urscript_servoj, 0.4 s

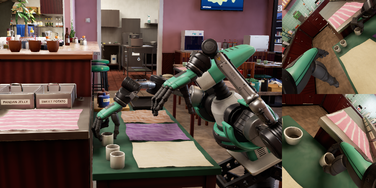R joints 135 4 -90 69 75 -76 59, 679 107 35, -1 2 -100, 99 17 -1, 41, tips 15 18 124, 24 74 126, 6 74 125, -10 40 62, -21 39 56. L joints 152 82 -71 111 95 -104 30, 479 358 195, 1 0 -100, -100 0 -1, 96, tips 15 12 123, 21 -106 124, 4 -106 125, -13 -107 122, -28 -104 102. Torso joints 27. Base. Camera 717 1332 432, -13 -97 -18, -99 13 2
servoj([2.3504, 0.0747, -1.5754, 1.2087, 1.3152, -1.3220, 1.0242]) # right
rq_move(146) # right
set_thumb([0.015, 0.018, 0.124]) # right
set_index([0.024, 0.074, 0.126]) # right
set_middle([0.006, 0.074, 0.125]) # right
set_ring([-0.010, 0.040, 0.062]) # right
set_little([-0.021, 0.039, 0.056]) # right
servoj([2.6467, 1.4229, -1.2423, 1.9369, 1.6607, -1.8219, 0.5258]) # left
rq_move(0) # left
set_thumb([0.015, 0.012, 0.123]) # left
set_index([0.021, -0.106, 0.124]) # left
set_middle([0.004, -0.106, 0.125]) # left
set_ring([-0.013, -0.107, 0.122]) # left
set_little([-0.028, -0.104, 0.102]) # left
set_torso([0.027])
set_base([0.000, 0.000, 0.0000])

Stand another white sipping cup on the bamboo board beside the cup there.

servoj([2.3553, 0.0743, -1.5704, 1.2045, 1.3191, -1.3275, 1.0189]) # right
rq_move(185) # right
set_thumb([0.016, 0.032, 0.122]) # right
set_index([0.023, 0.066, 0.124]) # right
set_middle([0.006, 0.066, 0.123]) # right
set_ring([-0.010, 0.040, 0.058]) # right
set_little([-0.021, 0.040, 0.054]) # right
set_base([0.000, 0.000, 0.0003])
